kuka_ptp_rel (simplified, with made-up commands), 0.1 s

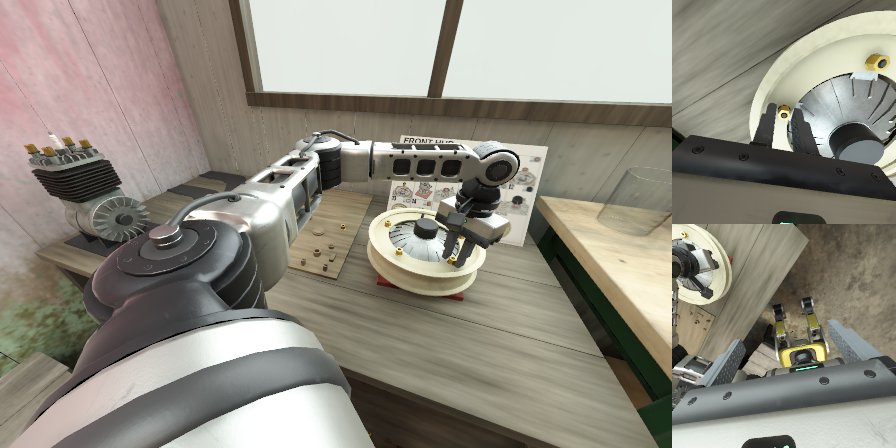R joints 163 -9 -133 54 -7 108 -135, 340 25 488, 0 0 -100, 0 -100 0, 110. L joints 89 49 -87 91 89 -92 -139, 489 259 114, 0 0 -100, 1 100 0, 21. Torso joints 360. Base. Head 60 35. Camera 85 76 451, 42 71 -57, 86 -51 0

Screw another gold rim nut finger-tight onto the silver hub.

L: PTP_REL {A1 -0.38, A2 -0.01, A3 0.51, A4 -0.01, A5 -0.25, A6 -0.22, A7 11.88}
